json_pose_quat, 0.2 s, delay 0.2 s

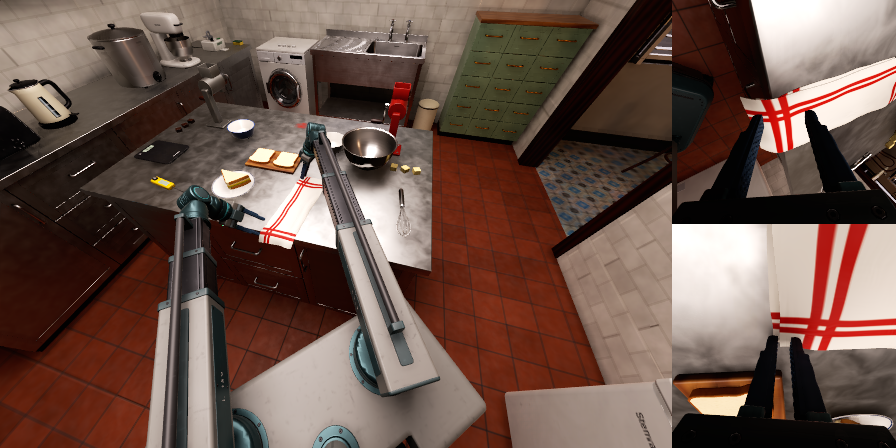R 834 -319 16, 22 23 -95, -61 79 5, 13. L 616 -42 44, -1 -56 -83, 62 -65 43, 46. Camera 26 -37 697, 54 -31 -78, -49 -87 0
{"right": {"position": [0.834, -0.319, 0.016], "rotation": [0.142, -0.314, 0.935, 0.077], "gripper": 0.013}, "left": {"position": [0.616, -0.042, 0.044], "rotation": [0.274, 0.904, 0.312, -0.102], "gripper": 0.046}}

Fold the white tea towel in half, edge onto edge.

{"right": {"position": [0.835, -0.321, 0.015], "rotation": [0.142, -0.315, 0.936, 0.076], "gripper": 0.012}, "left": {"position": [0.674, -0.106, 0.027], "rotation": [0.125, 0.916, 0.329, -0.193], "gripper": 0.025}}
